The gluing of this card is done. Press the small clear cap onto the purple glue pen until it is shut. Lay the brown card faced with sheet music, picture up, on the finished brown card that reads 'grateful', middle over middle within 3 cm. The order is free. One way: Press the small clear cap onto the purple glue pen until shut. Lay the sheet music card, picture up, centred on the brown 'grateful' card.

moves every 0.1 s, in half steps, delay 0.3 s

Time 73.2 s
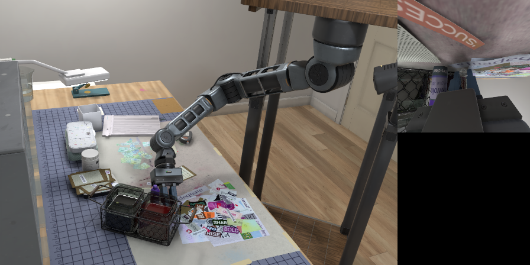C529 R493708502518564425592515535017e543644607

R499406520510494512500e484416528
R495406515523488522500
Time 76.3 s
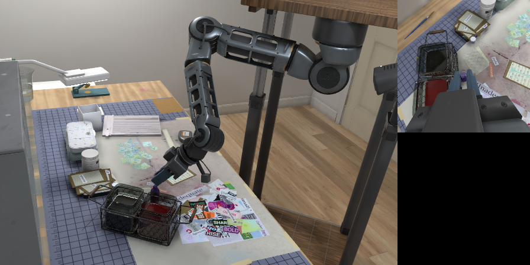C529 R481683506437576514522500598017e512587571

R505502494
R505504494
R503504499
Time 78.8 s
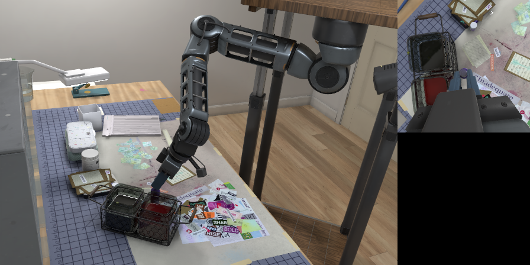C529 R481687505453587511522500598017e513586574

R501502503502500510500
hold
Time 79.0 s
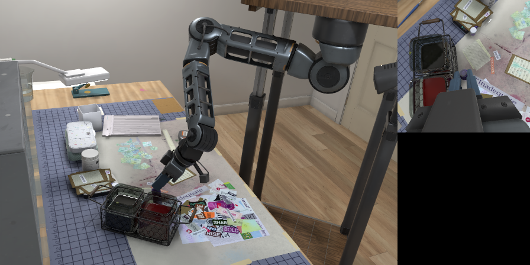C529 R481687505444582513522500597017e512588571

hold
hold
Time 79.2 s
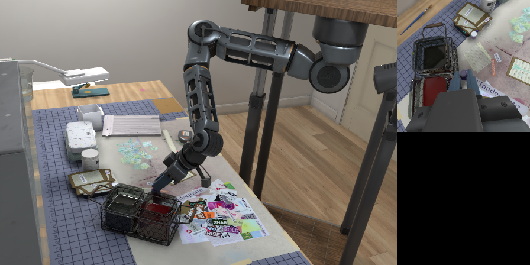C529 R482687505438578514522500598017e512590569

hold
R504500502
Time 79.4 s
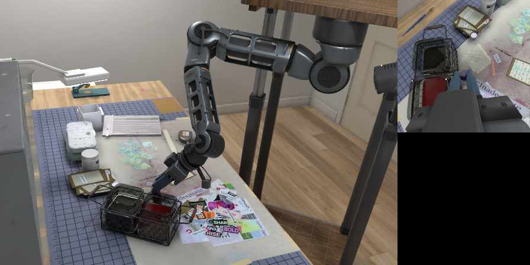C529 R481687505437576514522500597017e511590569

R507500504
R508500502
R508500502
R508500502
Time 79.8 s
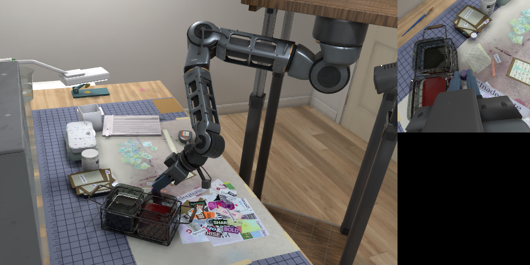C529 R482687505437576514522500597017e511590569

R507500504
hold
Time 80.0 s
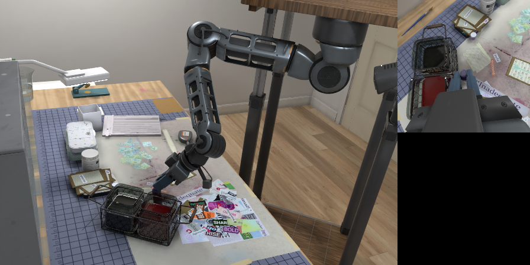C529 R482688505437576514522500597017e511590569

hold
hold
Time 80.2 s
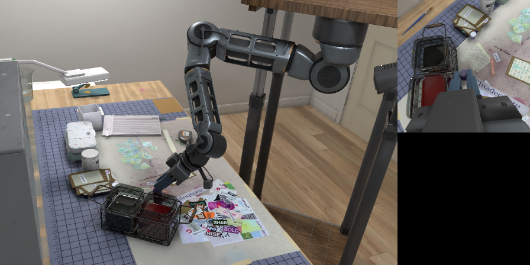C529 R483688505437576514522500597017e511590569

hold
R504502502
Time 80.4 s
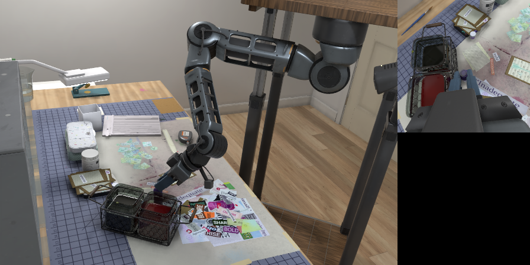C529 R483688505437576514522500598017e511590569

R504506502e499502493
R504510502
R501514503
R501518503
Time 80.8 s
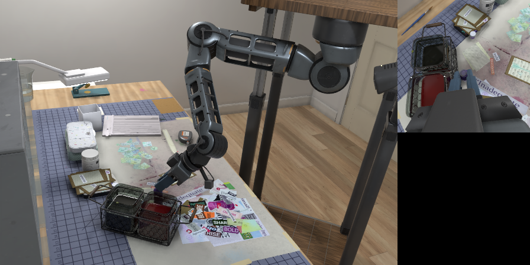C529 R484688505437576514522500598017e511591569

R503520504
R503520504
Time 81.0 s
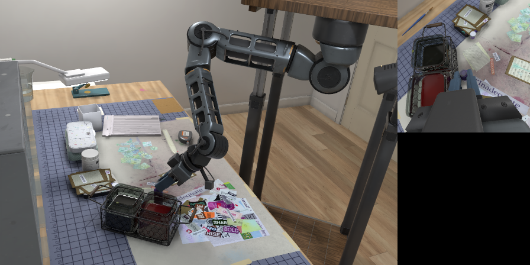C529 R484688505436576514522500597017e511590568

hold
R501514503
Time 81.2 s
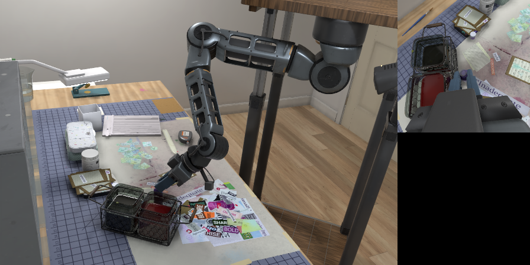C529 R484688505435575514522500597017e511591568

R501506503
R501500503
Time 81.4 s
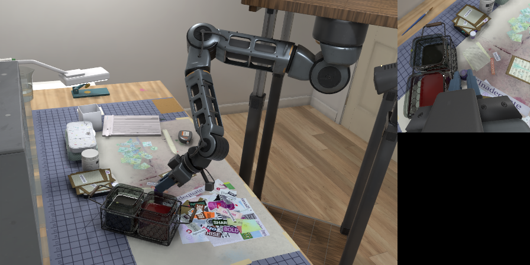C529 R484689505435575514522500598017e511592568

R501496503
R501490503
R502488501
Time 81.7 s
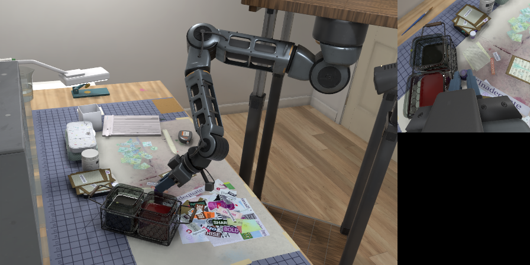C529 R484689505436575514522500597017e511592568

R502488501
R502492501
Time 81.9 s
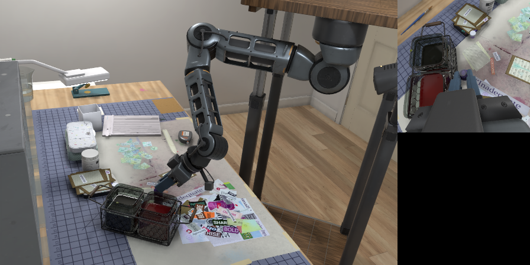C529 R484689505437576514522500597017e511591568

hold
hold
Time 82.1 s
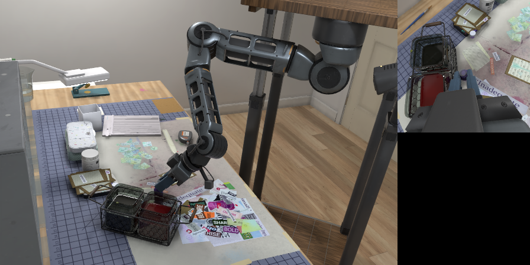C529 R484688505437577514522500598017e511590569

hold
R502500501
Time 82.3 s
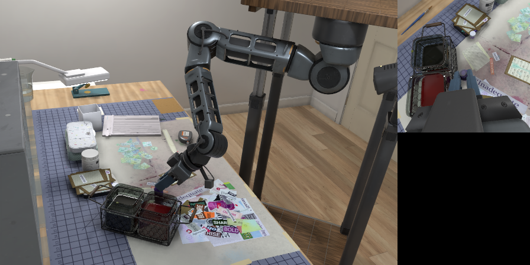C529 R484687505437577514522500598017e511590569

R502502501
R502504501
R502504501500500500515
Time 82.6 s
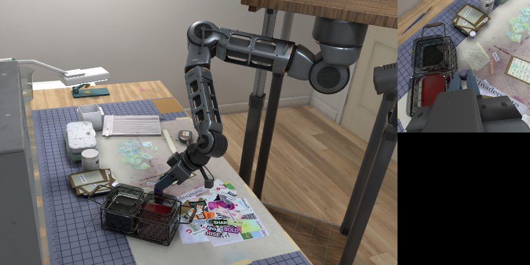C529 R484687505437577514522500598017e512590569

hold
hold
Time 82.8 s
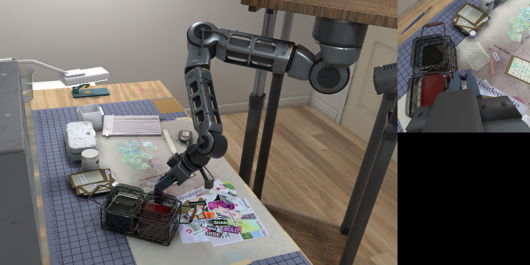C529 R484688505437577514522500598017e511591569

hold
hold
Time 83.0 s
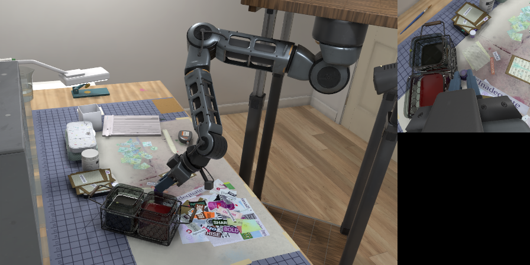C529 R484689505437577514522500597017e511591569

hold
hold
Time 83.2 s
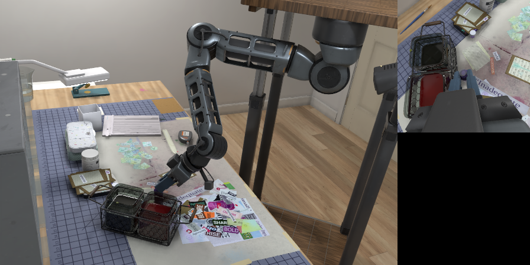C529 R484689505437577514522500597021e511591569

hold
hold
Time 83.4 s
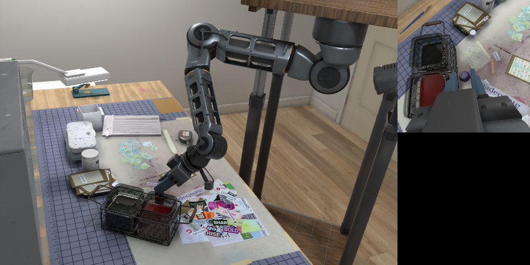C529 R484689505437577514522500598032e511591569

hold
hold
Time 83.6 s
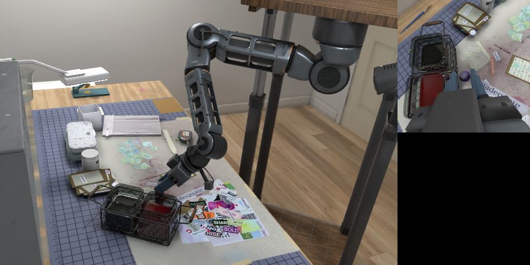C529 R484689505437577514522500598032e511591569

hold
hold
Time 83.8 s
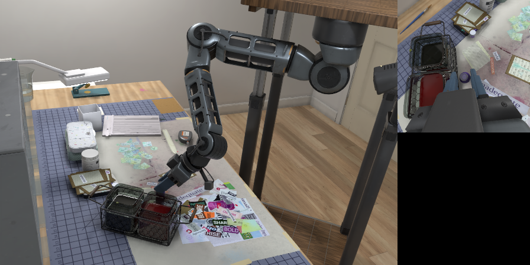C529 R484689505437577514522500597032e511591569

hold
hold
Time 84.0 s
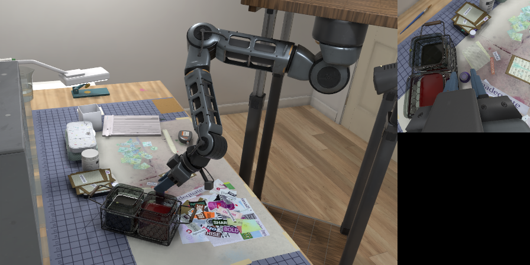C529 R484689505437577514522500597032e511591569

hold
hold
R516480499e500482496
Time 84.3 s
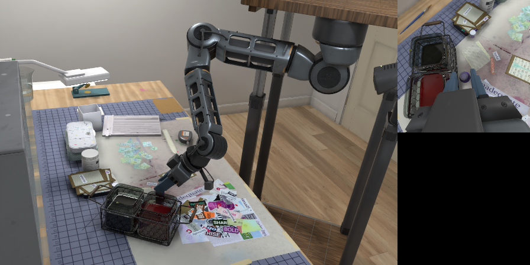C529 R484689505437577514522500598032e511591569

R530464499501498498520e503470495
R534456508503492490500e509454513
R529460523505486476500
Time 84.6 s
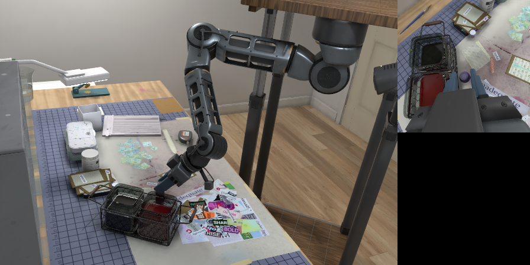C529 R484689505437577514522500597032e511591569

R519466543509478462500e529448572
R511476559512472452500e537462587
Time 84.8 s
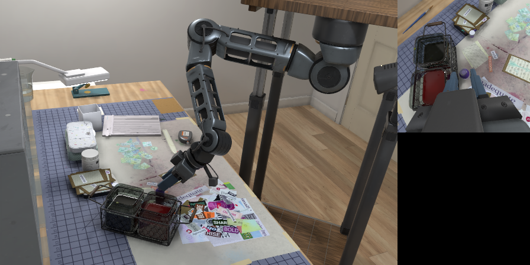C529 R487685505438577514521499598032e512588568

R507490568512470448500e537472583
R507500568513468446500e531500573
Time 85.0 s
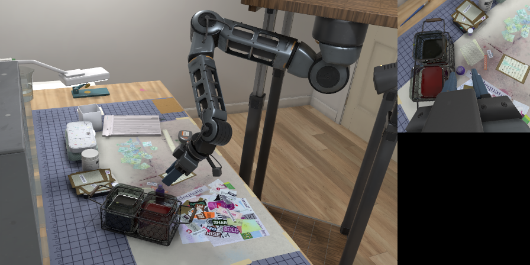C529 R490681508445583512515495599042e513582572

R509512569513466446500e522516555
R510520571514466444500
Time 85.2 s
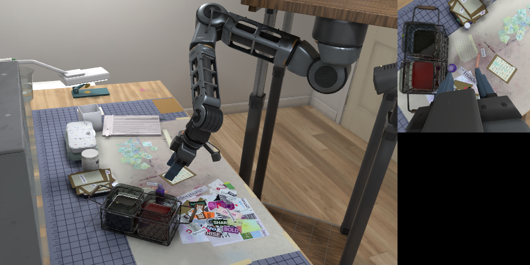C529 R491679515460591511503489599052e517578581

R510524571514466444500
R511528572514466444500
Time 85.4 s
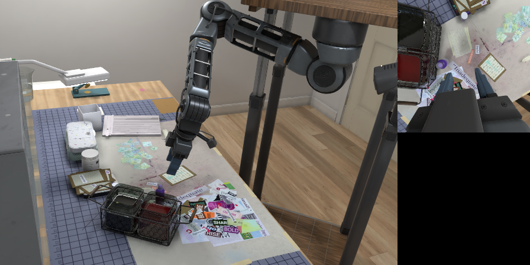C529 R491680521477597512489485598052e521577589

R511532574515466447500
R509534573515466447500
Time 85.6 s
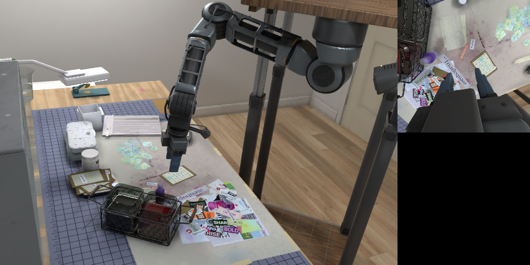C529 R492682529494599515474484595052e522579593

R507534568513468451500
R506534561511472454500
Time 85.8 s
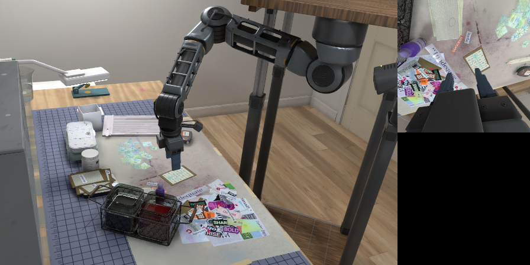C529 R493686536512597520460486590052e522582594

R506526547510478465500
R503518535507484477500
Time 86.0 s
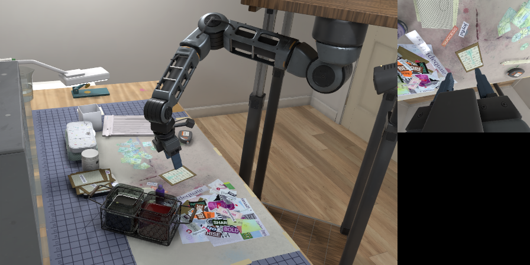C529 R493690544527592527447491584052e520588593

R502508519503492488500
hold
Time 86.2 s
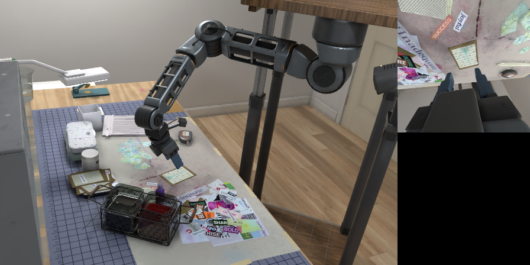C529 R494694550539586533438497579052e519594590

hold
hold
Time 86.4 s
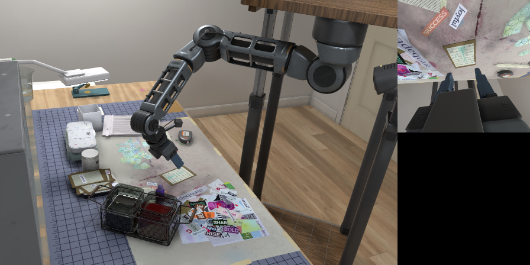C529 R494696553543582537434500576052e518597588

hold
hold
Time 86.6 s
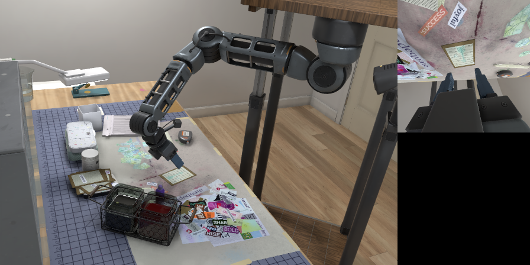C529 R494696553544582537434500575052e517598588

hold
R503496499
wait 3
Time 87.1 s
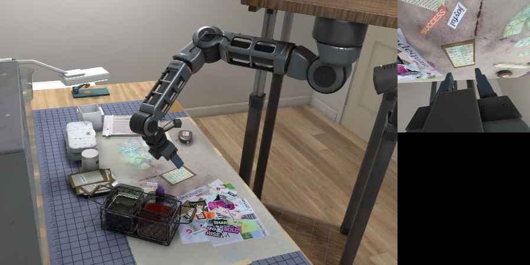C529 R494696553543582537434500575052e517598588

R506516505e499504497
R512536508
R513548509
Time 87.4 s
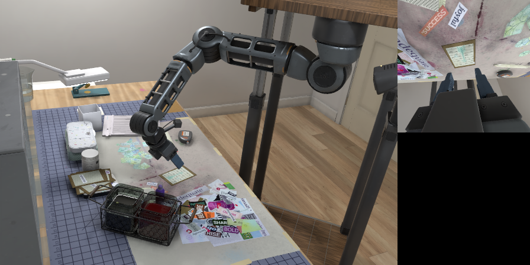C529 R494696553543582537434500575052e517598588

R514546507e506544510
R511536505e506546510
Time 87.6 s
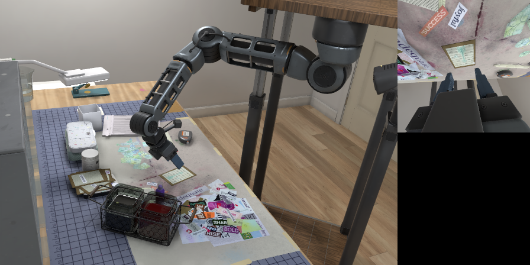C529 R494697553543582537434500575052e517598587

R505524503e508536511
R503518504
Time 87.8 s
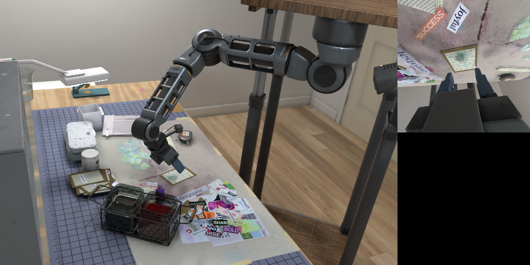C529 R495703554543582537434500575052e517602587

R505514503
R524508510500504500500
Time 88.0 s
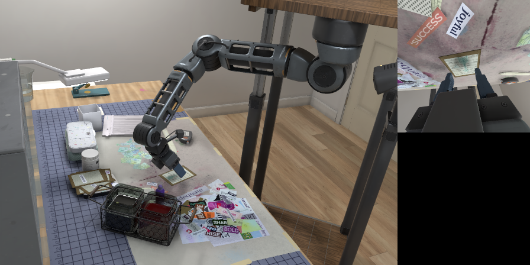C529 R496707554543582537434500575052e518607588

R546506520500508500500
R563504531500512500500
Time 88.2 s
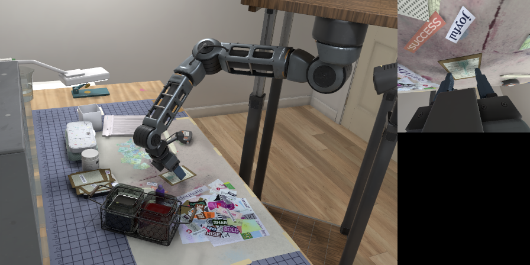C529 R496709555543582537434500576052e518610589

R572504535500514500500
R576506535498514499500e533492556
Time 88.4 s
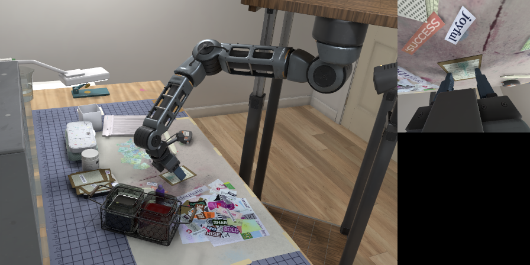C529 R498710555543582537435500576052e519610590

R576504535498514499500
R576504535501514498500
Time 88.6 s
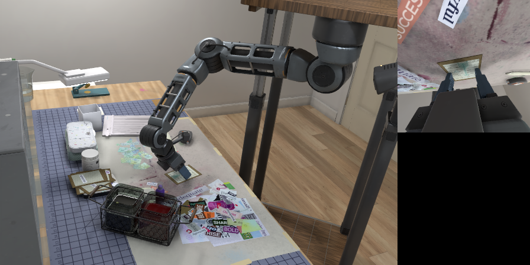C529 R503710558545582536438499579052e521609595

R575504537501514498500
R574504536498514499500
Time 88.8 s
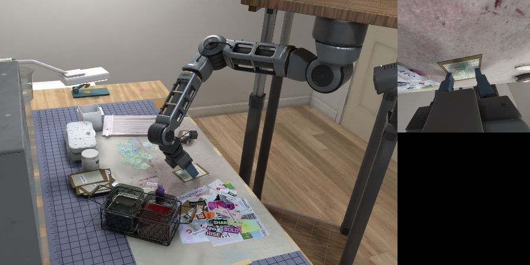C529 R510710561546582533442500582052e525608600

R576504535498514499500
R577504533501514498500e554514558
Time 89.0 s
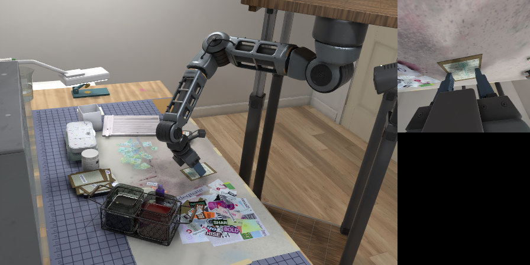C529 R517710564548582531446500584052e528607606

R573504533501514498500e560522558
R564504529500514500500e552512548
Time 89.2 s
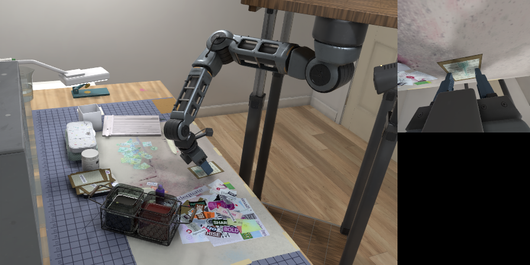C529 R524710568549583528450500587052e532606611

R552502525500510500540e529486527
R536488518499506497540e505464507
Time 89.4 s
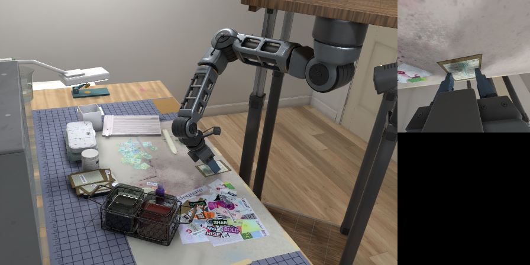C529 R531710571550582526454500589052e537606617

R525476512499502497540e498460504
R528476511500500500540
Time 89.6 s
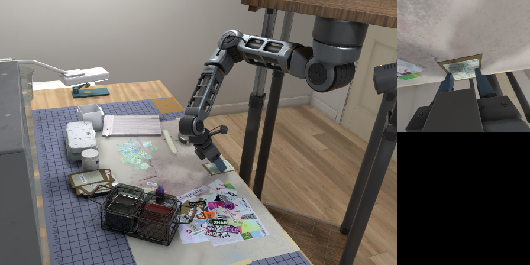C529 R537710574551583524459500591052e543608622

R539488515500500500534e497458496
R544494519e493452492
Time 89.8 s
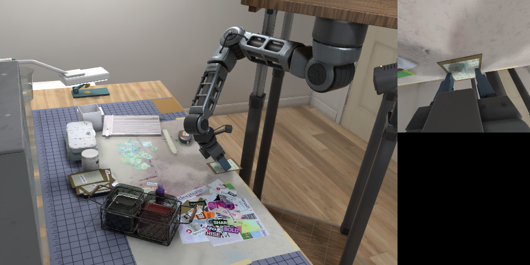C529 R541710576552582522461500592052e544604623

R543496521e495456493
R540500518e504476502
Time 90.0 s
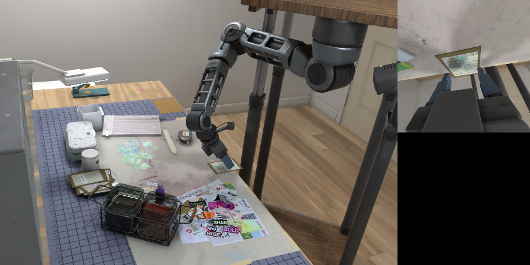C529 R544707577552582522461500592069e545601624

R531504513e508496506
R518504509e506502505
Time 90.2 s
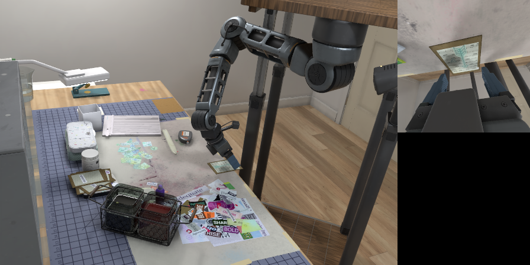C529 R548707579552582522461500592087e544595623

hold
hold
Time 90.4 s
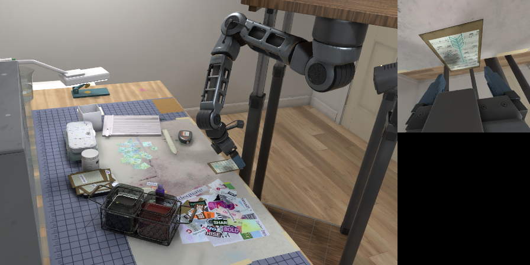C529 R552707581552582522461500592094e544592623

hold
hold
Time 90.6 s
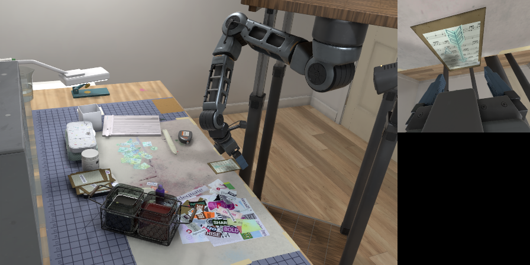C529 R555708582552582522461500592094e545593624

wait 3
R502502501498500504500e497496496
R501506503496498507497e495484496
R500508504496496509500e495486493
